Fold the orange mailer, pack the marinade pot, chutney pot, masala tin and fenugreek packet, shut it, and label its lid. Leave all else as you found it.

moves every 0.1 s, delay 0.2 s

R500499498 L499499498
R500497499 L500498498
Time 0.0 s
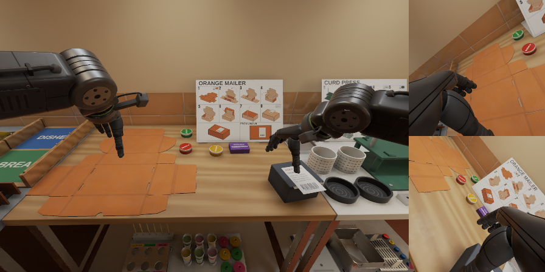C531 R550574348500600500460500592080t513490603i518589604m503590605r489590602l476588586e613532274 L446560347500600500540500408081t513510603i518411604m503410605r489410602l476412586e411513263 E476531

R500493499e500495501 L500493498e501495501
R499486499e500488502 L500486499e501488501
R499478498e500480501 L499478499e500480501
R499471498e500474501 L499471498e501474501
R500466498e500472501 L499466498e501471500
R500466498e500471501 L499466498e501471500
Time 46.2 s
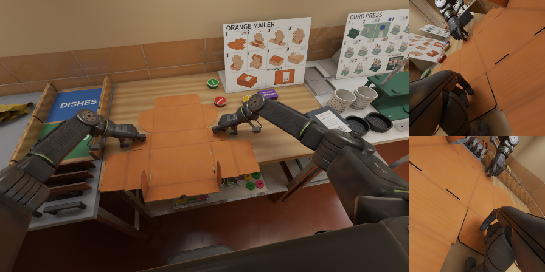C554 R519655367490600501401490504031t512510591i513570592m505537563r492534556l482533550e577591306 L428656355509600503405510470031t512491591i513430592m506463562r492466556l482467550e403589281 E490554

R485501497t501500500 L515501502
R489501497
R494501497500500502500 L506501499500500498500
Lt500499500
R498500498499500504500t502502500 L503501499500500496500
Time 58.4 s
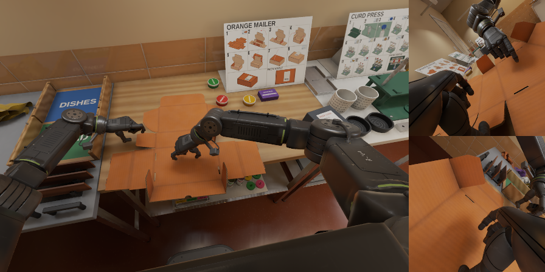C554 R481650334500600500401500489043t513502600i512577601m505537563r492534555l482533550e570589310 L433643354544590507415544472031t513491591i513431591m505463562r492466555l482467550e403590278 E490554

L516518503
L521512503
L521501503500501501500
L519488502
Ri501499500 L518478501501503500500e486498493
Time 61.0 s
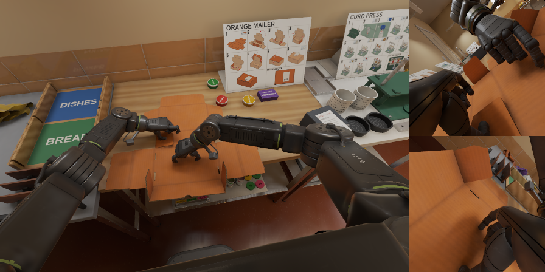C554 R480653334500600500401500489043t513501600i513578601m505537563r492534555l482533550e569590310 L465650361543590505411543487029t513489591i513432591m505463562r492466555l482467550e425591291 E490554

L479483501502501512500t500495499i500504499m500500497r500500497l500500498
L474490501503501512500t500493498i501507498l501500498
L472495502504501513500m500500497r500500498l501500498
L470498502504501513500t501493499i501506499m500500497r500500498l501500498
L469499503504501513500t501495499i500505499r500500498l500500498
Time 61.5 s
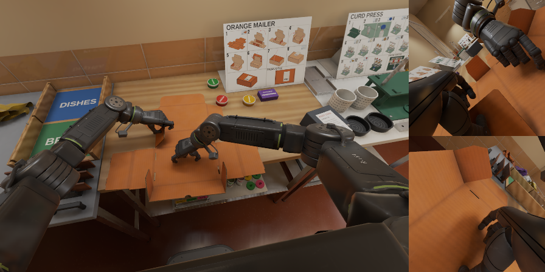C554 R481653334500600500401500489043t513501599i513577601m505537563r492534555l482533550e569590310 L458643362529595507405530488013t513479589i514442590m505463560r492466553l482467548e414587289 E490554

L470499502504501513500t501495499i500504499m500500497r500500498l500500498
L477500501t500505502i499496503m500500506r500500504l500500503
L486501501501501506500i499494503m500500508l500499503
Lm500500508l500500503
Rt501500500 Lt500498500i500503500m500500504
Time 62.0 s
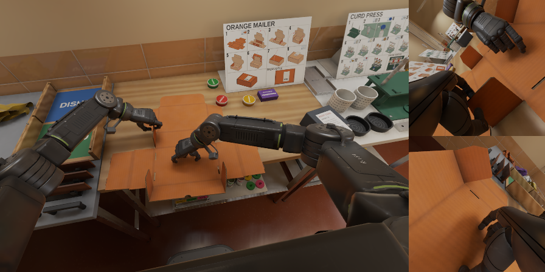C554 R481653334500600500401500489043t513501599i513578601m505537563r492534555l482533550e569590310 L447642363514598512402515490008t514475590i515445591m505463559r492466553l482467548e409584288 E490554

Lt501495500i500501500m500500501
Lm500500499
Li500499500
Rt500501501 Lt500499500
Lt500499500
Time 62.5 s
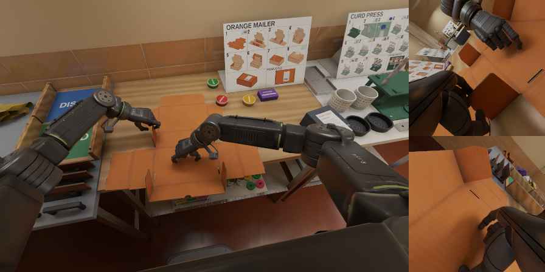C554 R481653334499600500401499489043t513501599i513578601m505537563r492534555l482533550e569590310 L445642364513599512401514491008t515474590i514443592m505463563r492466555l482467550e409584288 E490554

Ri500499500 Lt500499500
Rt499501500 Lt500499500
Lt500499500
Lt500499500
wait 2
Rt499501501i501498501 Lt500503500i500501500
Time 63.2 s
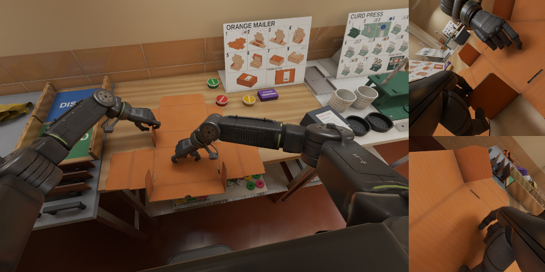C554 R481653334500600500401500489043t512502599i512578600m505537563r492534555l482533550e569590310 L445642363513599511401514491006t515472591i514442592m505463562r492466555l482467550e409584288 E490554

Lt500501499i501504499m500500499r500500499
Lt500497497i501507497m500500497r500500498l500500498
Lt500493496i501508496r500500497
Rt498502500 Lm500500497l501500498
Ri501498501 Lt501496499i501505498m500500497r500500498l501499498
Lr500500498
Rt498501500 Lt500498500i500504499m500500497r500500498l500500498
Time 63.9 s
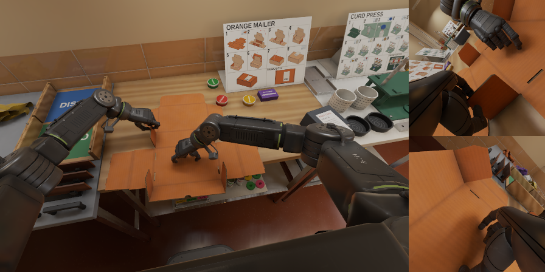C554 R481653334500600500401500490043t512502600i512578600m505537563r492534555l482533550e569590310 L446642363513599511401514491000t515467587i515449589m506464558r492466552l482467547e409584288 E490554

Lt500497500i500504500r500500498l500500498
Ri501497501 Lt500499501i500502501m500500498r500500498
Lt500498500m500499498r500500498l500500498
Lt500498500r500499498l500499498
Lt500499500i500501500m500499500l500499499
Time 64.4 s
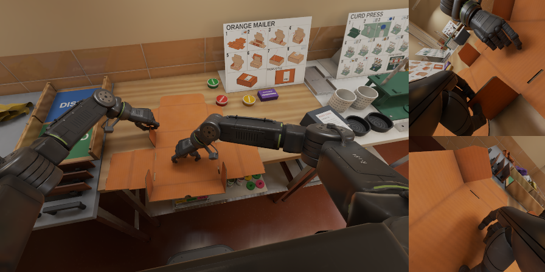C554 R481653334500600500401500490043t512502599i512578601m505537563r492534555l482533550e569590310 L446642363513599511401514491000t515466588i516452590m506464554r492466549l482466545e409584288 E490554

Lr499499500
Lm500500501r499499500l500500501
Lm500500501
hold
Ri501497500 Lr500500501
hold
L500501500
Li500502499
Rt498502501
hold
